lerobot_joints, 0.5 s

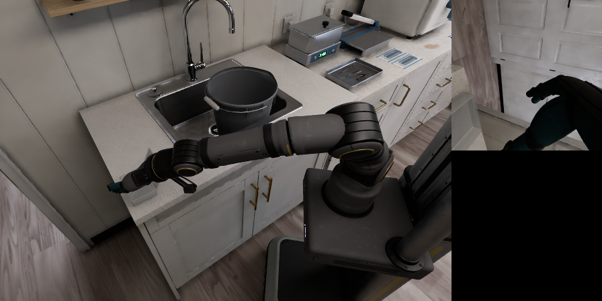R joints 123 -35 132 88 11 12 -44, 641 146 1044, 54 -53 -66, 70 71 0, 81, tips 12 -9 104, 18 88 105, 3 88 105. Torso joints 535. Camera 320 512 1582, 14 -68 -72, -98 -18 -2
{"j1.pos": 123.1, "j2.pos": -34.8, "j3.pos": 131.7, "j4.pos": 88.0, "j5.pos": 10.6, "j6.pos": 11.5, "j7.pos": -44.0, "grip.pos": 100, "thumb_x.pos": 12.4, "thumb_y.pos": -8.6, "thumb_z.pos": 103.8, "index_x.pos": 17.6, "index_y.pos": 88.0, "index_z.pos": 104.6, "middle_x.pos": 3.3, "middle_y.pos": 87.6, "middle_z.pos": 105.5, "t1.pos": 534.8}

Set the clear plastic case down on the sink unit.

{"j1.pos": 118.5, "j2.pos": -32.4, "j3.pos": 127.5, "j4.pos": 89.4, "j5.pos": 9.2, "j6.pos": 13.9, "j7.pos": -42.9, "grip.pos": 100, "thumb_x.pos": 12.3, "thumb_y.pos": -10.8, "thumb_z.pos": 103.7, "index_x.pos": 17.5, "index_y.pos": 89.1, "index_z.pos": 104.6, "middle_x.pos": 3.6, "middle_y.pos": 89.4, "middle_z.pos": 105.3, "t1.pos": 534.8}
